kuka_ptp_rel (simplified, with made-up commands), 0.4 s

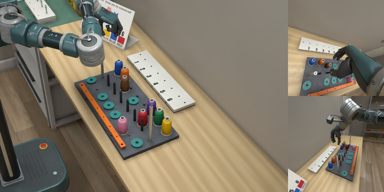R joints 88 53 -77 130 59 -105 94, 474 -153 1105, 0 0 -100, 91 -42 0, 38, tips 15 19 124, 24 70 126, 6 74 125, -10 40 67, -21 39 60. Torso joints 750. Base. Camera -129 -1621 2140, 35 66 -67, 89 -45 2

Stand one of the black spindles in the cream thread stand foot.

PTP_REL {A1 -5.93, A2 1.61, A3 -5.38, A4 -0.12, A5 -6.24, A6 -2.78, A7 13.86}
GRIP(22.0)
SET_thumb({thumb_x -0.1, thumb_y 4.9, thumb_z 0.1})
SET_index({index_x 0.1, index_y -0.3, index_z 0.1})
SET_middle({middle_x 0.0, middle_y -6.1, middle_z 0.1})
SET_torso({t1 0.8})
